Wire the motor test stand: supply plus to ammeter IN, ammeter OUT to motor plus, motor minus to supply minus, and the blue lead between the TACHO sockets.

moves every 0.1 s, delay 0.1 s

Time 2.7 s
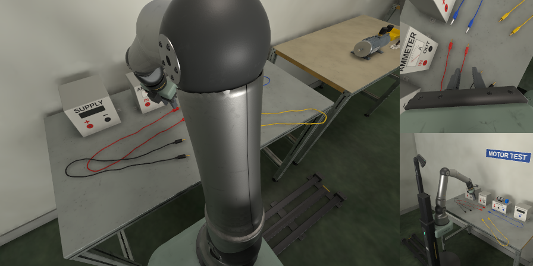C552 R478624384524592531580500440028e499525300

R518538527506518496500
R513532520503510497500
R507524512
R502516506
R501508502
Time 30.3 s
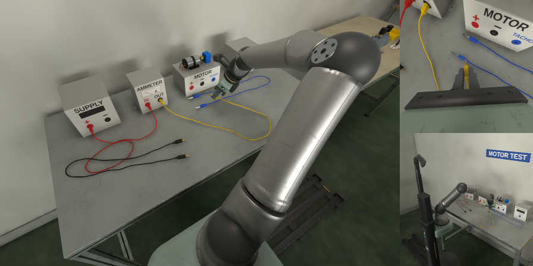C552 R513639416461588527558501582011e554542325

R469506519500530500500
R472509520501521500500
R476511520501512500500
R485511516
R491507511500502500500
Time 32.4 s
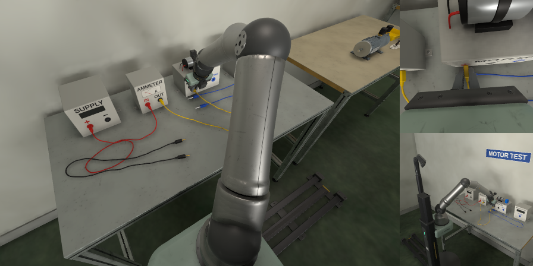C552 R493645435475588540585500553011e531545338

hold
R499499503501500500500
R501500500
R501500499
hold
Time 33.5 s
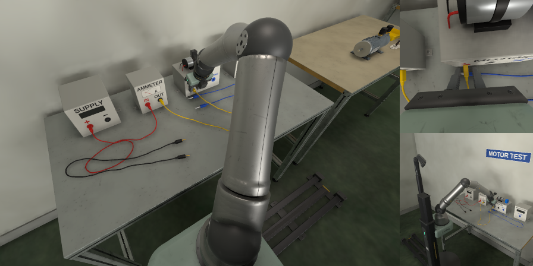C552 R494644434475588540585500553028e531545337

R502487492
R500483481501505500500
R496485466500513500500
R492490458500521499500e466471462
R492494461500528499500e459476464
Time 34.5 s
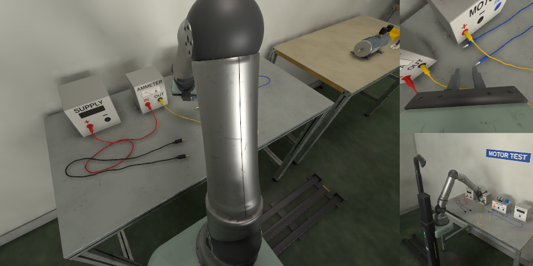C552 R489637404507588546599500485028e504527309

R492502463500534500500e477499484
R492504463500534500500
R492504463500534500500
R492505462499533500500
R491505461499533500500
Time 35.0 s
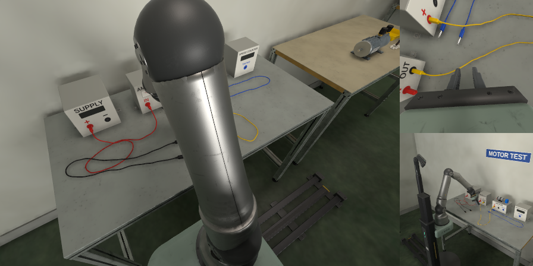C552 R485638384533588533571501429028e493527302

R491506461500530500500
R491509464500521500500
R492512470499513500500
R495513483
R498511493
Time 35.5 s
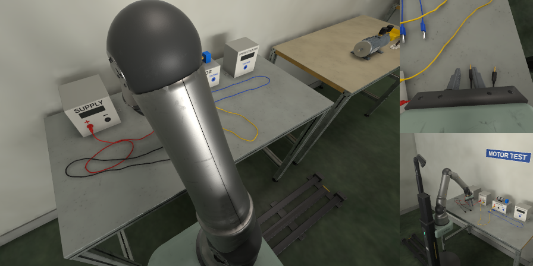C552 R481643365543588517537500407028e488528300

R499507498500500500500
R499503499
hold
hold
hold
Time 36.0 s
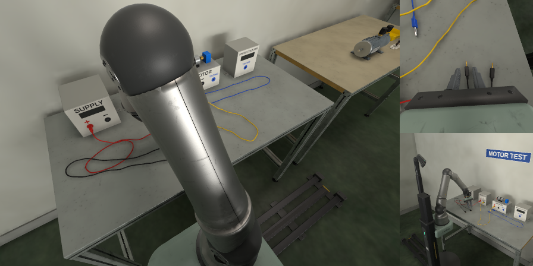C552 R480645364544588517536500407028e487528300

R500511500
R501521500
R501521500
R501516499
R500509499
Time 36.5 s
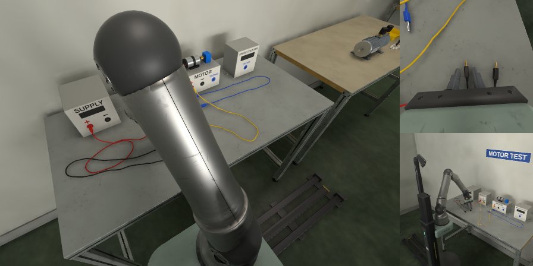C552 R481653364544588517536500407028e482532304

R500504500500500500472
hold
hold
hold
R499498500
R500489501
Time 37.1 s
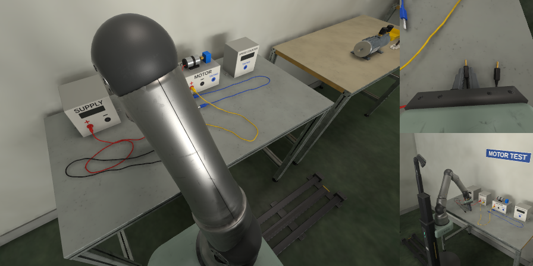C552 R481654364544588517536500407011e482532304

R502478504500498500500
R509472517500490500500
R516473532500480500500
R520480540500472500500
R520487542500468500500
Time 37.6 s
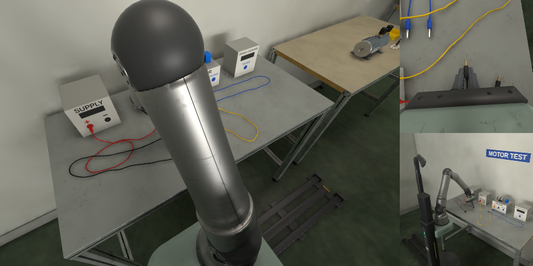C552 R486642376537589528560500420011e492527301

R519491541501466500500
R519492541501465500500
R518493540500465500500
R518495539500465500500
R517498536500468500500
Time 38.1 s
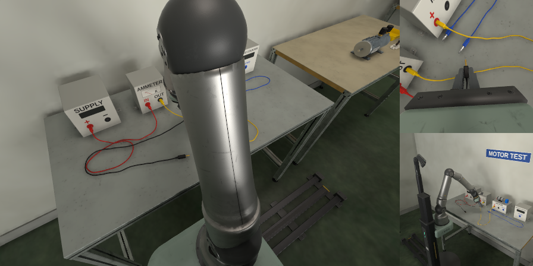C552 R497638398512589545596500473011e505526306

R515501533500471500500
R514503532501471500500
R516503531501471500500e542512525
R517503532500471500500e544516527
R518504538500470500500e552524532
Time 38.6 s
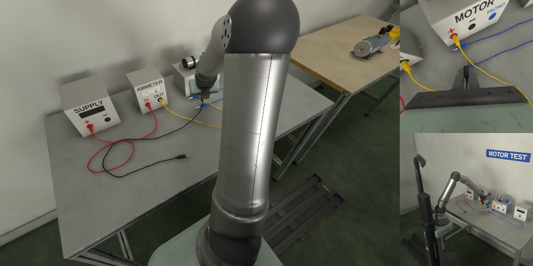C552 R505639416488589545596500527011e526531320

R520506542500473500500
R515510540501483501500
R505512533501492500500
R499511522
R496508513
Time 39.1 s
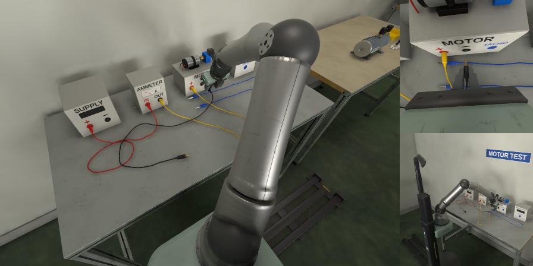C552 R510644435475588540585500553011e541546335

R497504506
hold
R500500500
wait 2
R500500501
R498500504
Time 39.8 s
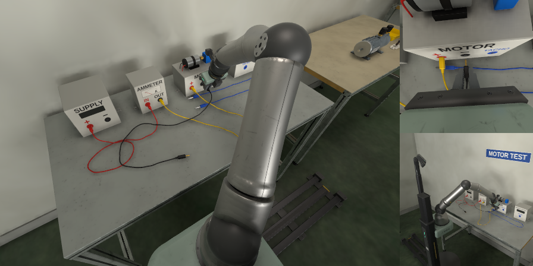C552 R509645437476588540585500552011e540547337

R497500507
R496500508
R496500507
R495500508
R494500511
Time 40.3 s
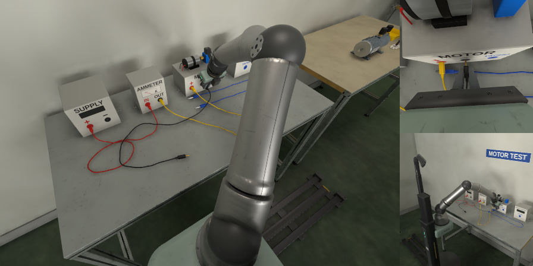C552 R508645440476588540585500553011e539549340

R493500512501500501500
R493500513502500501500
hold
R496500509503501501500
hold
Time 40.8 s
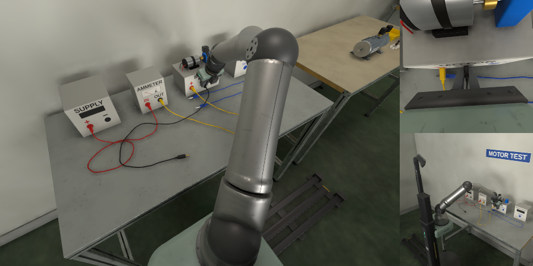C552 R506645443475589539585501553011e538551342

hold
R499500504502500500500
R501500500
R501500499
R501500499500500500500
hold
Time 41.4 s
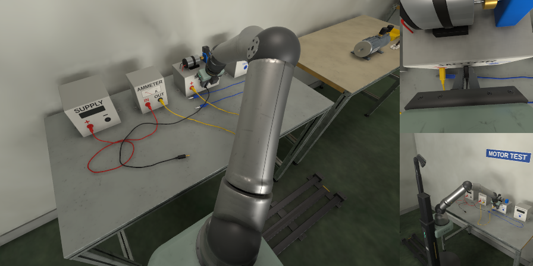C552 R506645442475588540585500553011e538550341

hold
R501500499500500500517
hold
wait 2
R500498499
R501491495
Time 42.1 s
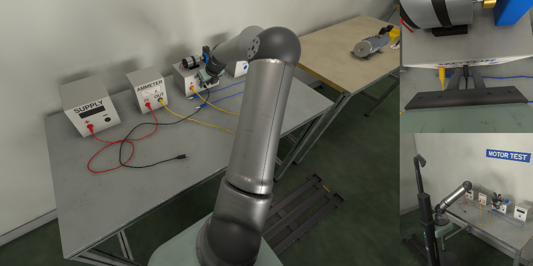C552 R506645442475588540585500553028e538550341

R501484488500501500500
R497483471500506500500
R491486456500512500500
R488491450500521500500
R488496452499529499500e452469460
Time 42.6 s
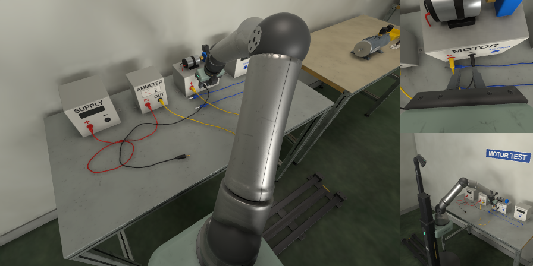C552 R504637428481588543591500541028e529535326

R489498456499531499500e452476464
R491497459500531500500e459483467
R492497461500530500500e466487470
R491498461500530500500e470491472
R491499460499531500500
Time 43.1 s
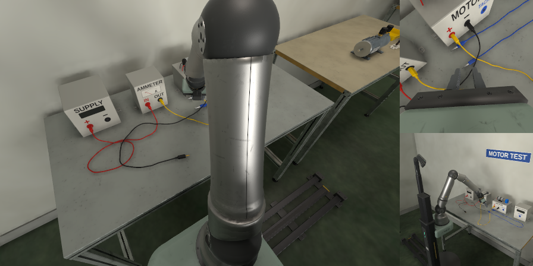C552 R499636404507588547599500485028e508526307

R490501456499532500500
R490502454500533499500
R489504453500534499500
R489505453500535500500
R489506452500535500500
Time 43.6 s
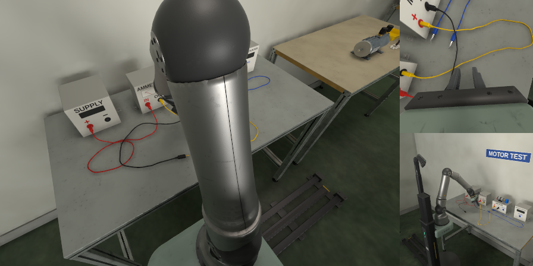C552 R493637379532588534572500431028e500524297

R487506451499533500500
R485506448499530500500
R486508450499524500500
R487510458499515500500
R491513471499508500500
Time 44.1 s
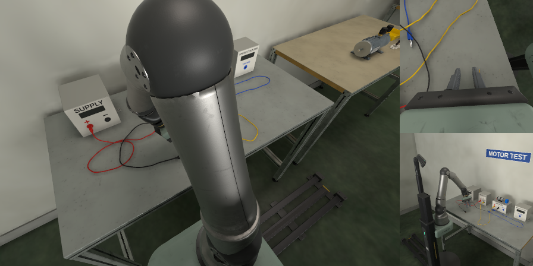C552 R486640353545588513527501404028e496523293

R494513484
R497511493
R499506498
hold
hold
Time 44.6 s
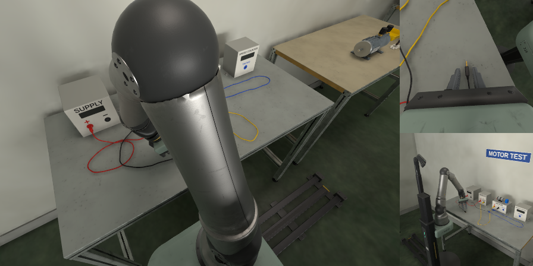C552 R484645346546588511523500403028e493524293

hold
hold
R500511500
R500521499500499500500
R500521500
R501516500
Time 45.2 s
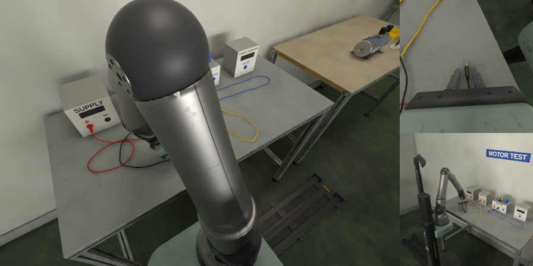C552 R484651346546588511524500403028e489527297

R500509500
R500504499500500500472
hold
hold
hold
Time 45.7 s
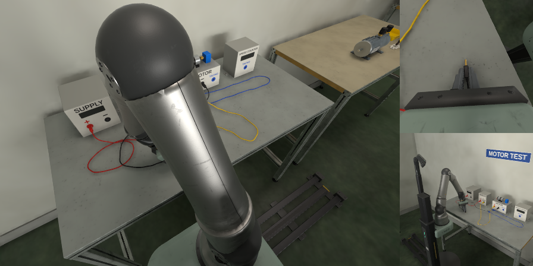C552 R485654346546588511524500403011e487528298

R499498501
R499490501
R497480501500498500500
R486473505500490500500
R473472511500481500500
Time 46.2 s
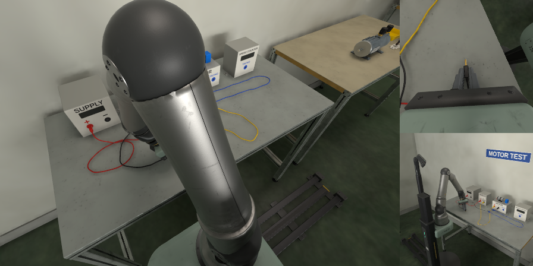C552 R482647347544588514530500405011e492525294

R467480515500474500500
R465488516500470500500
R464492515500468500500
R464493514500467500500
R464493514500468500500
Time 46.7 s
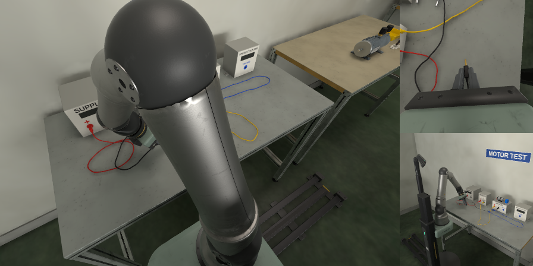C552 R463639355530588535576500435011e493524291

R464494514501468500500
R464496514501468501500
R463499513500468501500
R463501513500468500500
R462502512500467500500
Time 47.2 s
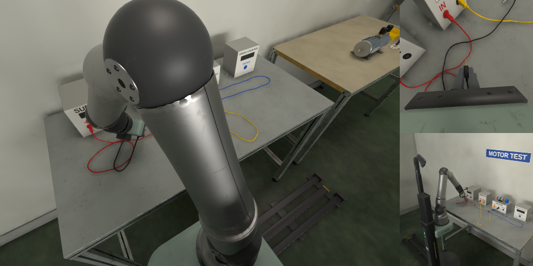C552 R442638363504588547600500491011e491525293

R463503511500467500500
R462504511500468500500
R459505513500470501500
R458506515500474501500
R464509517500483500500
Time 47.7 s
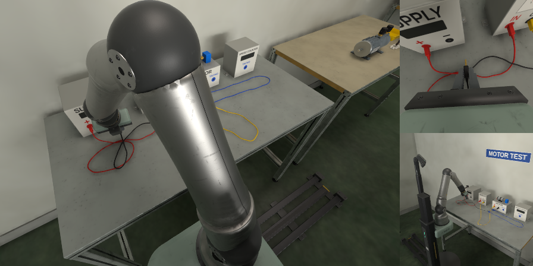C552 R420640369478588542588500547011e488529304

R473511518500493500500
R483510515
R492507510
R497503505
R499501502
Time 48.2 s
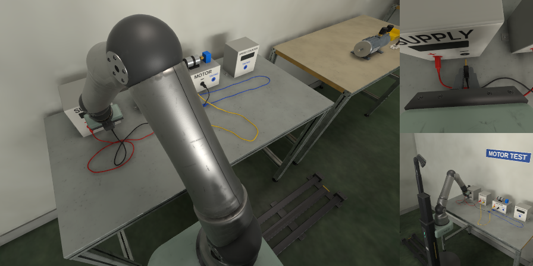C552 R412645376476588540585500552011e483535312

hold
hold
R498500503
R495500507
R495500508
R496500507500499500500
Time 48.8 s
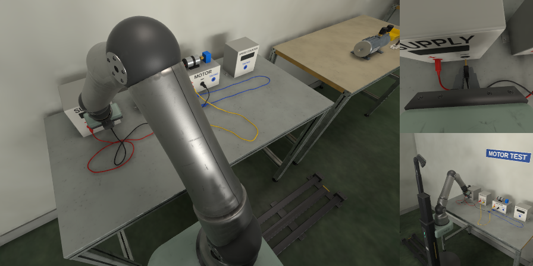C552 R411644378476588540585500552011e482536313

R495500508
R494500511
R493500511501500501500
R493500512
R494500510502500501500
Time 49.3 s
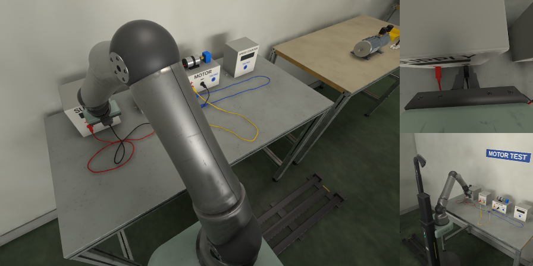C552 R408645382475588540585500553011e481538317

hold
hold
R497500504
R500500500501500501500
R501500499
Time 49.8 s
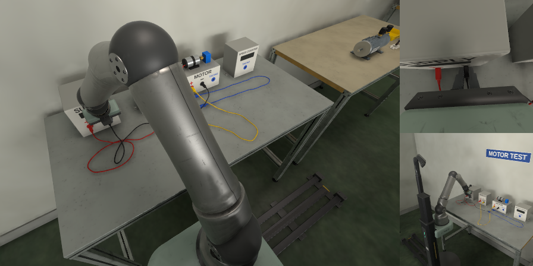C552 R408645382475588540585500553011e481538316

hold
hold
R501499499499500500517
hold
hold
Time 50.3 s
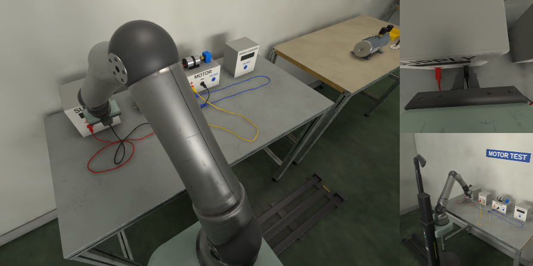C552 R408644382475588540585500553027e481538316

hold
R502496498
R505488496
R509483494501494500500
R514483493500483500500
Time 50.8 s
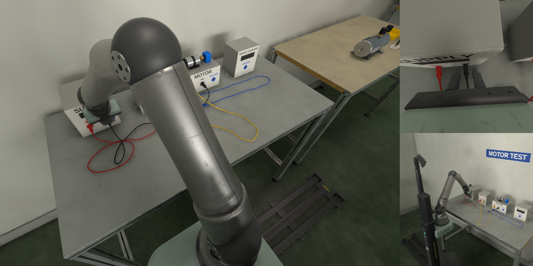C552 R410641381475588539584500554028e485535314

R517486493499474500500
R516491495500470500500
R514494495500468500500
R514495495500467500500
R515496495499467500500e549518535
